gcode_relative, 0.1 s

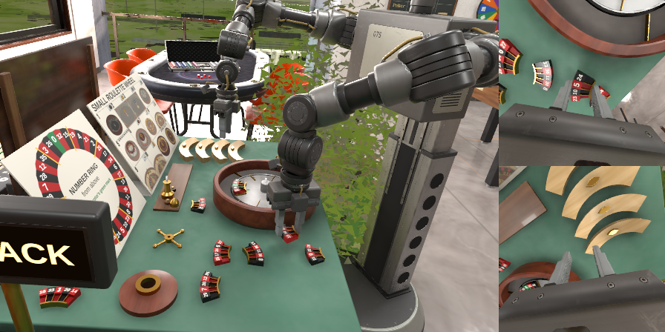R 558 -222 117, 0 0 -100, -64 -77 0, 41. L 566 261 59, 0 0 -100, -99 13 -1, 36. Base. Camera 941 837 557, -37 -81 -45, -92 38 6

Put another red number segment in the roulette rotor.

T2 G91 G1 X-6.1 Y-9.5 Z9.6 A0.0 B-0.1 C8.4 S0.8
